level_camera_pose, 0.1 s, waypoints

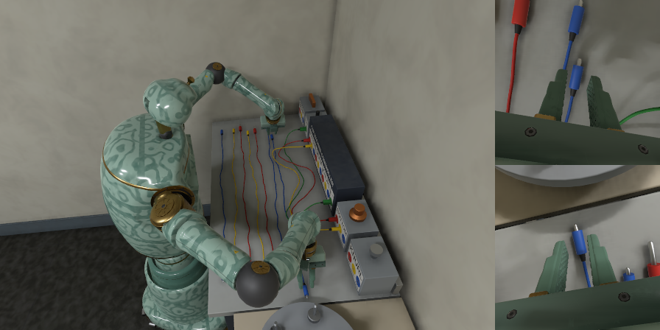R 117 946 459, 3 92 -40, -100 0 -6, 24. L 56 946 1235, -3 92 39, 100 0 7, 24. Base. Camera 989, -5 68 73, 100 7 0
R529737365503592460400500494024 L514736559497592539600500507024 B500500500

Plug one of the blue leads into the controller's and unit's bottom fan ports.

R529742365502592460400500494024 L514741559498592539600500506024
